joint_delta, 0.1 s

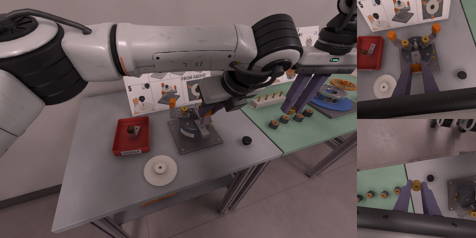R joints 103 55 -85 86 -83 105 -147, 494 -343 197, 0 0 -100, 1 100 0, 24. L joints 104 -10 -90 78 -106 99 103, 497 -94 185, 49 15 -86, 29 -96 -1, 23. Torso joints 362. Head -1 43. Camera 153 -2 476, 73 -1 -68, -2 -100 0

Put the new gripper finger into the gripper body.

R500500500501500500500476 L481492483502483485522477 E499500
